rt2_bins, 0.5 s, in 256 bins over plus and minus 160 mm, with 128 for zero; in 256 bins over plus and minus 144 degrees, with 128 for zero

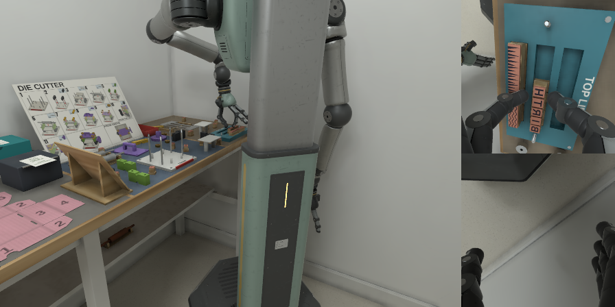R 151 -334 433, 1 -5 -100, 99 11 0, 126, tips 0 -75 145, 23 74 147, 0 74 147, -23 74 147. L 402 -8 875, -14 -13 -98, 72 67 -19, 21, tips 0 20 145, 23 -100 131, 0 -19 147, -23 -100 131. Base. Camera -863 419 1207, 89 -31 -34, -32 -95 2

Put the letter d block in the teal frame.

0 128 128 128 128 128 128 0 128 128 128 128 128 128 128 128 128 128 128 128 103 187 144 128 129 134 208 128 128 128 128 127 127 128 128 128 128 128 128 128 128 128
